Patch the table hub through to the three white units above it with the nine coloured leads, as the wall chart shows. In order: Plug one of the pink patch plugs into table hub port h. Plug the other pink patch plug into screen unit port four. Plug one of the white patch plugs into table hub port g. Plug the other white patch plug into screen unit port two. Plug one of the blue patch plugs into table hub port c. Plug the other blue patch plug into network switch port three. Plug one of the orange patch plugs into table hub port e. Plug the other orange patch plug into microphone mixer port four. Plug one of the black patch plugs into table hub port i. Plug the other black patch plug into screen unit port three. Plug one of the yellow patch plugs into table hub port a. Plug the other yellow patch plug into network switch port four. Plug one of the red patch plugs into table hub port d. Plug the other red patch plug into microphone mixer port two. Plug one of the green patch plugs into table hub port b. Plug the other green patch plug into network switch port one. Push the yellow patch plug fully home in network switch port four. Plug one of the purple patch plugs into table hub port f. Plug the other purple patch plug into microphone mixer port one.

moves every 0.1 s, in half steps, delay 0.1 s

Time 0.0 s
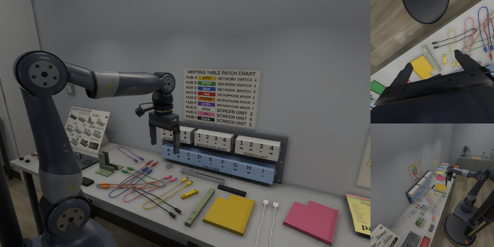C517 R479579433499600499427500569110e415507380

hold
B501497502
B503488507
B506476514
B510464520
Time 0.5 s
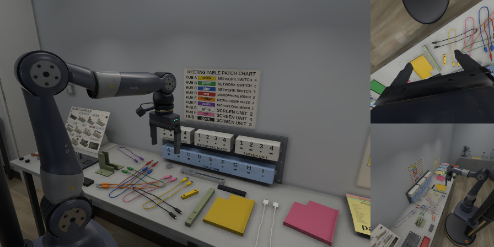C517 R482579433499600499426500567110e420507378

B513454525
B515447530
R501500499 B516442534
B517440535
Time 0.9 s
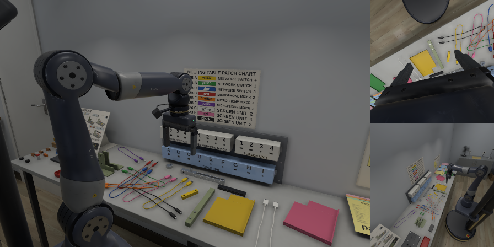C517 R497579429499600499420500560110e439507369

B518438536
B517441534
B516446531
B514451528
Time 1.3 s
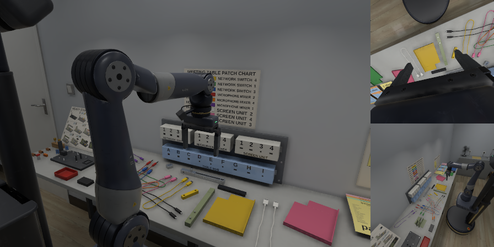C517 R514579426499600499414500552110e463507360

B511460523
B508471517
B505482511
hold
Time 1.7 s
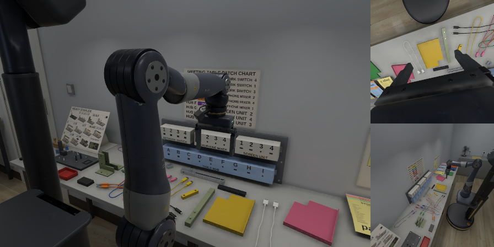C517 R524579425499600499412500547110e475507357

hold
B500500500
R500504500
R502514499e500514500
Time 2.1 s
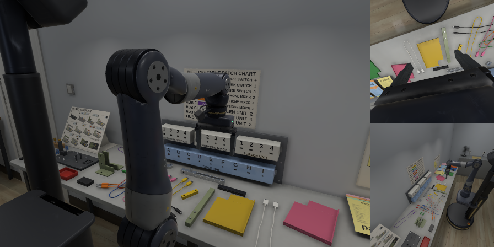C517 R524579426499600499412500547110e477507357

R502526499e500528500
R499536498e500538500
R500546500e500540500
R500550500e501542502
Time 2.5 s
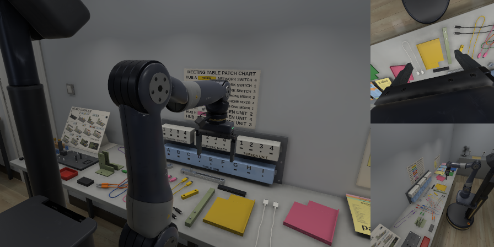C517 R524587426499600499412500547110e477515357

R501544497e500542500
R501542497e500542500
R502542499e500542500
R500542500e500542500
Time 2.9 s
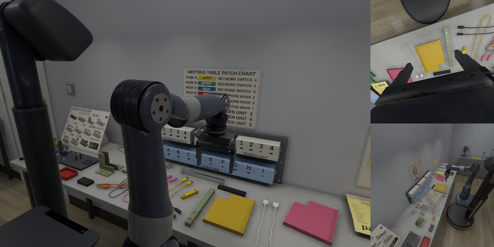C517 R524597425499600499412500547110e477524357

R500540500e500542500
R500538500e500542500
R502540499e500542500
R502542499e500542500
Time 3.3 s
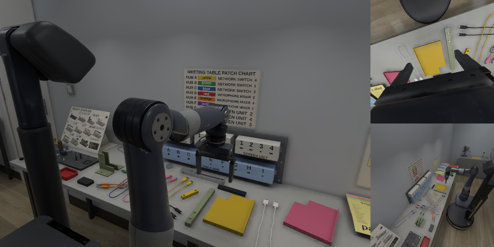C517 R524606426499600499412500547110e477533357

R499540498e500542500
R499538498e500542500
R500534500e499542498
R502522499e499534498
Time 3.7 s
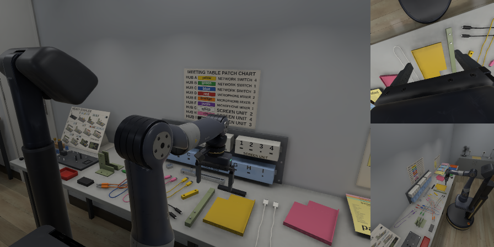C517 R524614425499600499412500547110e477540357

hold
hold
hold
R500502500
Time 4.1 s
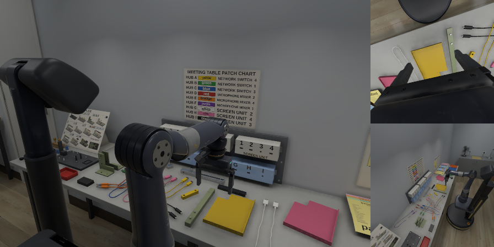C517 R524616425499600499412500547110e477544357

hold
R498502504500500500460
R482506532505504497460
R466512563511508495460
R454516582513512494460
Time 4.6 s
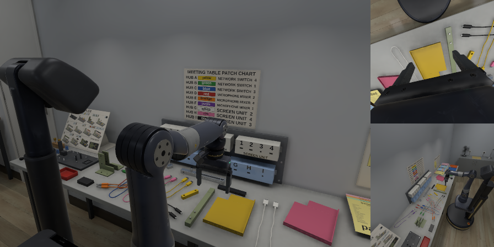C517 R522616428500600501412500548096e477544358

R449518593514512492460
R446518599515512491460
R446518599516514492463
R448516598516514492500
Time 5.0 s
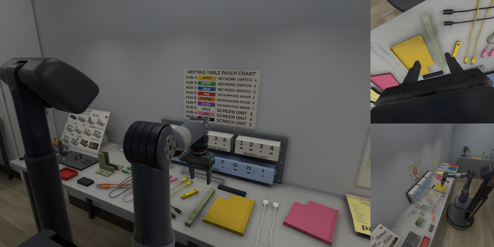C517 R510621451508599511418500557056e479545367

R448516595515512491500
R447516596514512489500
R447516596514512489500
R448516595515512491500
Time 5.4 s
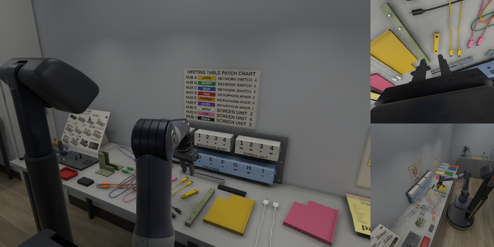C517 R500624470516597519423501564032e479547377

R448518595514512489500
R450522594514512489500
R451528592514512489500
R456532584513512490500
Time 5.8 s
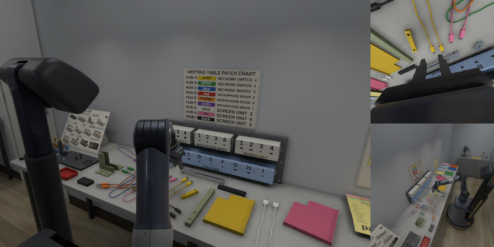C517 R489628491527593526429500571032e475552393

R459534577511510491500
R462538571510510489500
R466542563508508490500
R473542552507506493500
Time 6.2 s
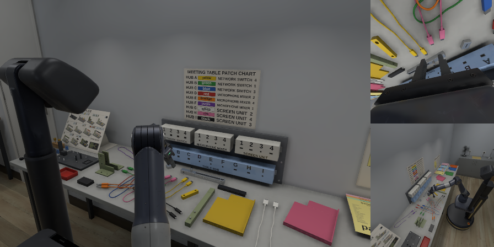C517 R478637510538587531436501577032e467565413

R479536539507506496500
R488520519
R496504505502500499500
hold
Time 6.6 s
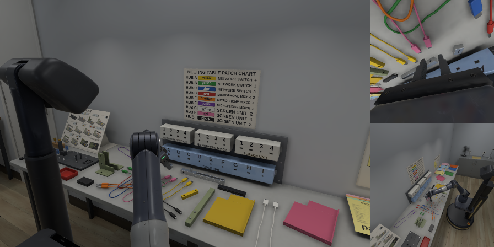C517 R475644518542585532439500579032e465570419

hold
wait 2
R502496496
R504496495
hold
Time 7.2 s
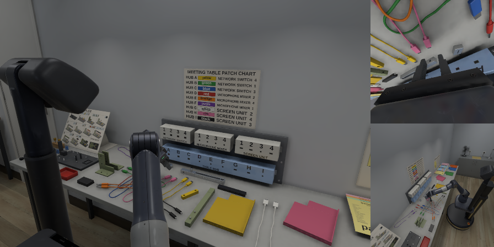C517 R475644518542585532439500579032e465570418

hold
hold
R497522495500502500497
R492546491500504500500
R493554493
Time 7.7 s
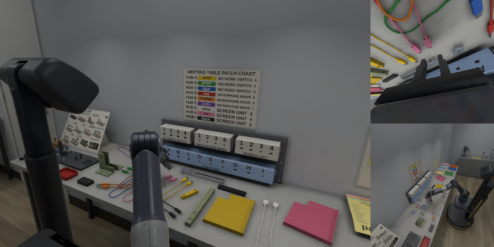C517 R474647517542585532440500580029e464571419

R497546495502502499500
R498536497
R498524497
R501510497
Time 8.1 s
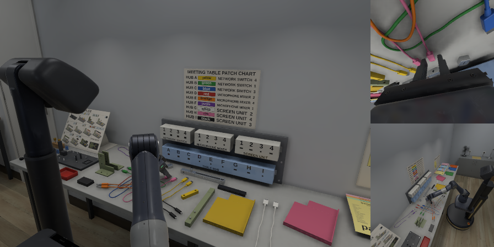C517 R473656516543585532441500580029e463573421

hold
hold
R502498499500500500471
hold
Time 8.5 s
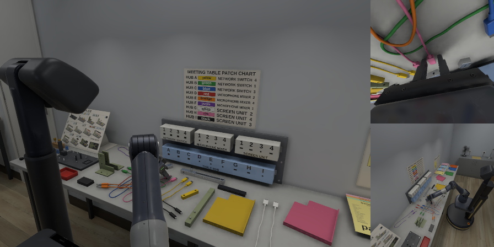C517 R473657516543585532441500580026e463573422

hold
R499498498
hold
hold
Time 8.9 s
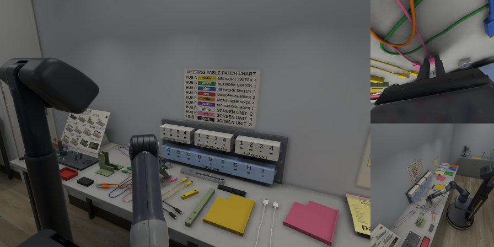C517 R473658516543585532441500580016e463573422

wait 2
R499468494
R496438493
R499420491500498500500
R509416488500496500500
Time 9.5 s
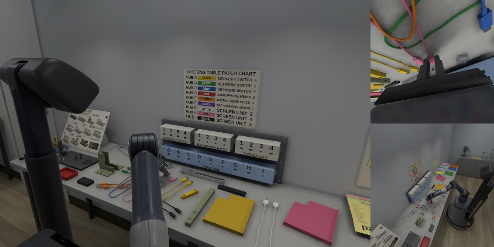C517 R473651516543585532441500580016e463571419

R527402483500494500500
R541394479500492500500
R546392476500490500500
R541390472502490499500
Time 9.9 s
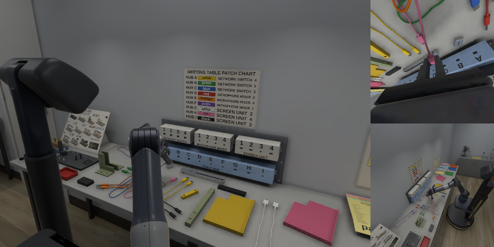C517 R478631513541585534437500578016e467563411

R531388467501490497500
R522386460502488496500
R513388457502488496500
R503390451502488496500
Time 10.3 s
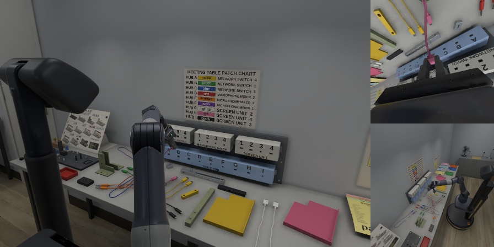C517 R484607506539584538430500572016e471555399

R492390449505488497500
R484392447507486496500
R475396445507484493500
R468400445509484492500
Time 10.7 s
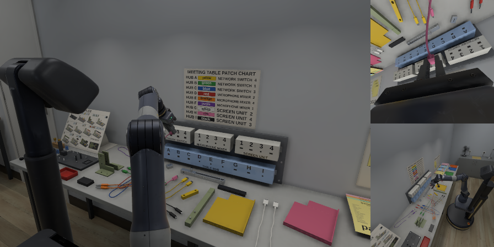C517 R482580494537580546422500563016e472548383

R463410448511484491500
R461418451512482493500
R460428454512482493500
R458434458515482493500
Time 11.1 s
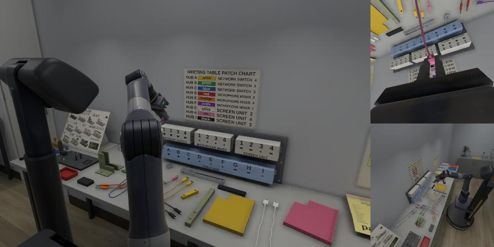C517 R473561483535574557415500552016e472545371

R455436462516482492500
R452440461516482492500
R450442461518480491500
R451444462519480493500
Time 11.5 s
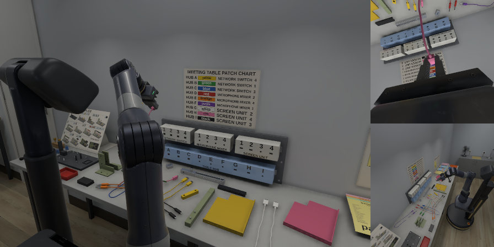C517 R463547475531564570408500540016e474544361

R457452468516482495500
R466466476512486497500
R483482487
hold
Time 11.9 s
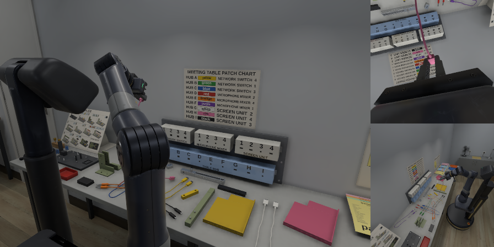C517 R454538469524554580404500529016e477544355

hold
hold
R502498499
hold
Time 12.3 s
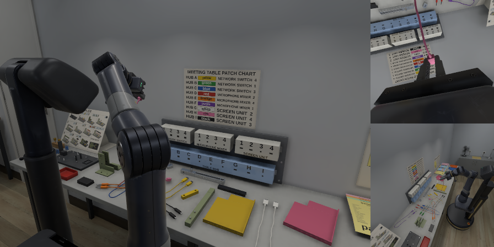C517 R454538469524555580404500529016e476544356

hold
hold
R489478502504492500500
R476458508510486496500
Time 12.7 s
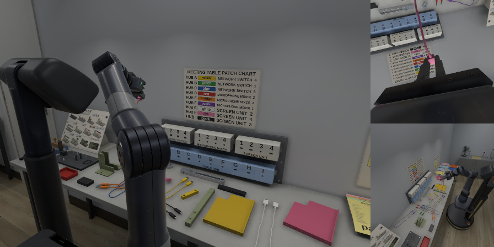C517 R453536469522553582404500527016e476544356

R470448509512482497500
R470444509512480497500
R472440508513480499500
R470442509513482499500
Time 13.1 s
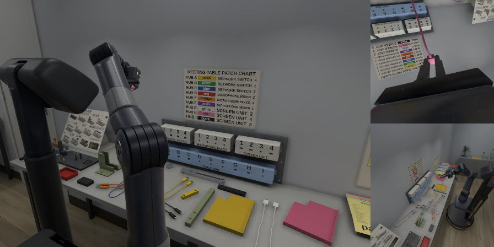C517 R447526471513547588401500514016e475544358

R469444510513482499500
R469442510513480499500
R469442507513480502500
R471444506513482502500
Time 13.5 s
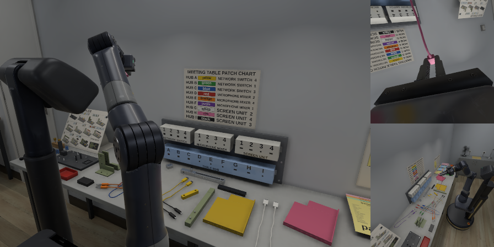C517 R439513473500538593400500500016e473544362

R475450506512484500500
R480462505510488501500
R489478502506494501500
hold
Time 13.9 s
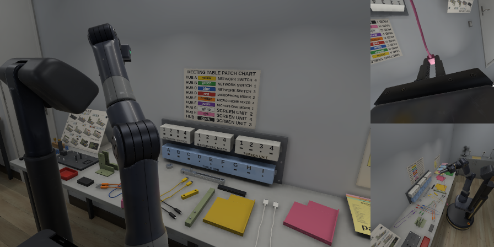C517 R434504475490531595401500489016e470545367

hold
hold
hold
hold
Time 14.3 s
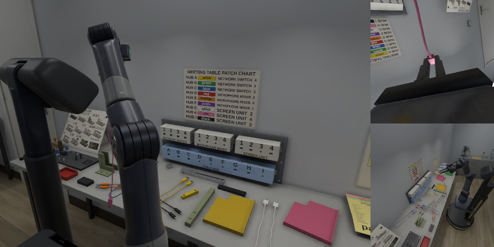C517 R434504475490531595401500489016e470545367

R504500500
hold
hold
hold
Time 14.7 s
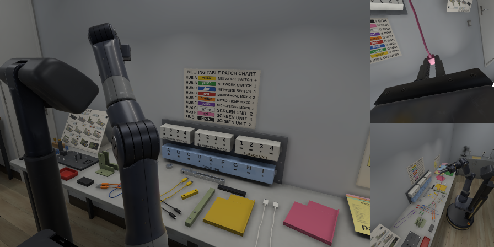C517 R434504475490531595401500489016e470545367

hold
hold
hold
hold
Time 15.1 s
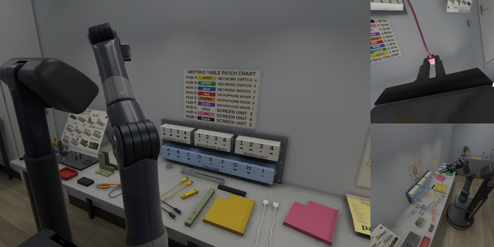C517 R434504475490531595401500489016e470545367

hold
hold
hold
hold
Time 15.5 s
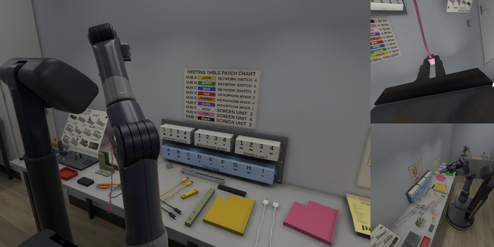C517 R434504475490531595401500489016e470545367

hold
hold
hold
hold
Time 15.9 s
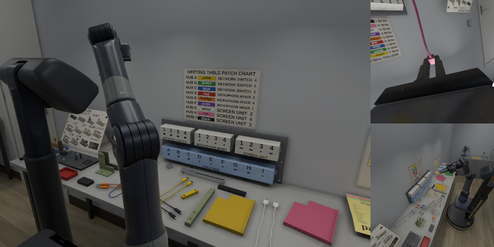C517 R434504475490531595401500489016e470545367

hold
hold
hold
hold
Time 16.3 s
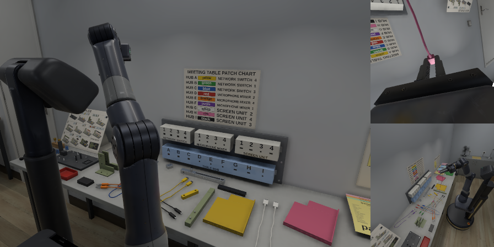C517 R434504475490531595401500489016e470545367

hold
hold
hold
hold
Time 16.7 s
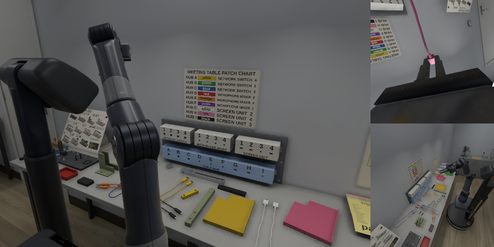C517 R434504475490531595401500489016e470545367

hold
hold
hold
hold
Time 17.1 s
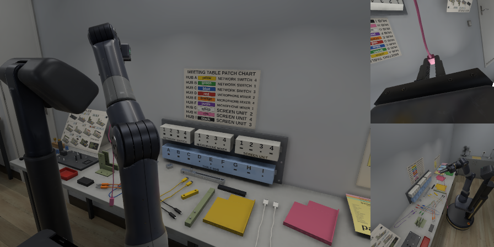C517 R434504475490531595401500489016e470545367

hold
hold
hold
hold
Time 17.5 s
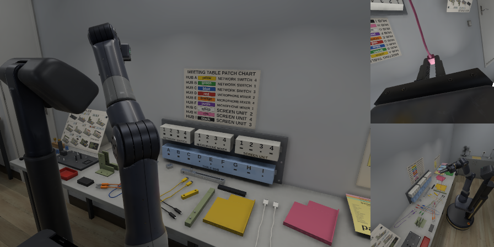C517 R434504475490531595401500489016e470545367

hold
hold
hold
hold
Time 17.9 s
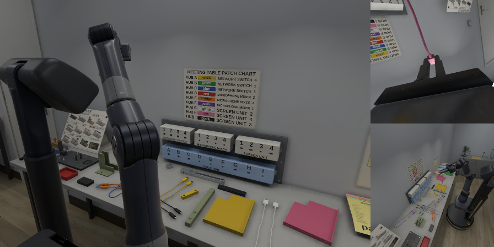C517 R434504475490531595401500489016e470545367

hold
hold
hold
hold
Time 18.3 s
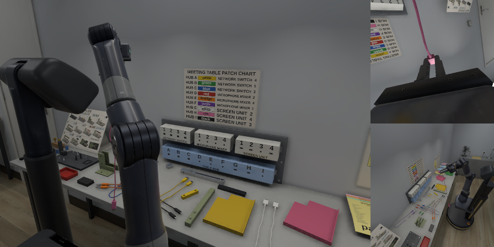C517 R434504475490531595401500489016e470545367

hold
hold
hold
hold
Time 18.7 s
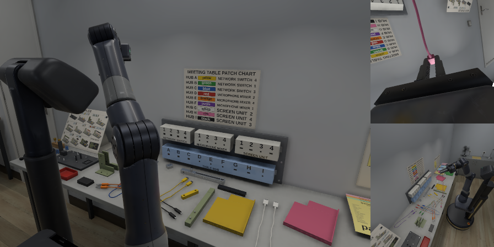C517 R434504475490531595401500489016e470545367

hold
hold
hold
hold
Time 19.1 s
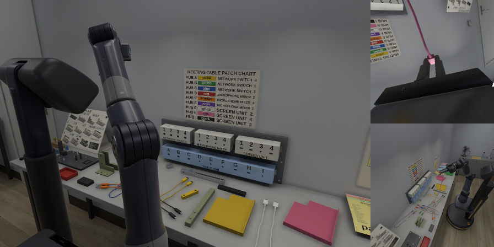C517 R434504475490531595401500489016e470545367

hold
hold
hold
hold
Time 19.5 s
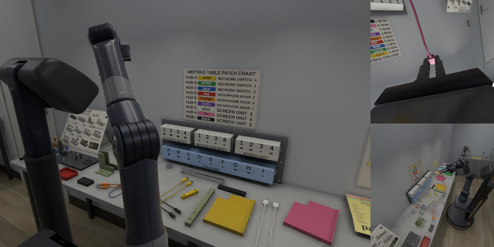C517 R434504475490531595401500489016e470545367

hold
hold
hold
hold
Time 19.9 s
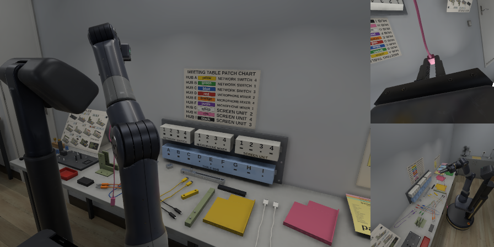C517 R434504475490531595401500489016e470545367

hold
hold
hold
hold
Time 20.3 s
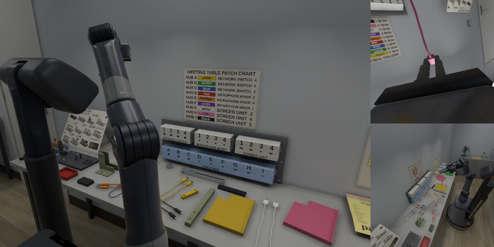C517 R434504475490531595401500489016e470545367

hold
hold
hold
hold
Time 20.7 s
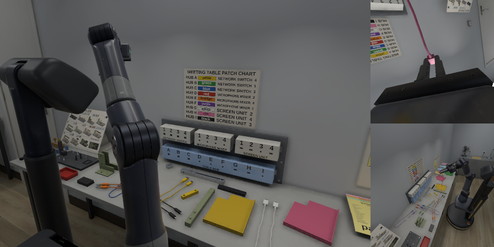C517 R434504475490531595401500489016e470545367

hold
hold
hold
hold
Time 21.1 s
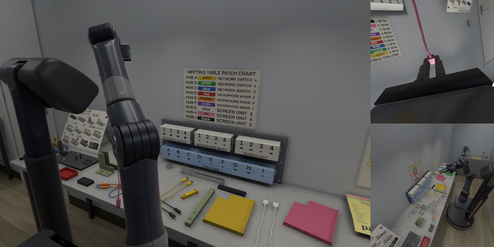C517 R434504475490531595401500489016e470545367

hold
hold
hold
hold
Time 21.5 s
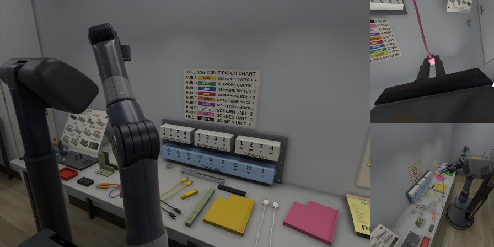C517 R434504475490531595401500489016e470545367

hold
hold
hold
hold
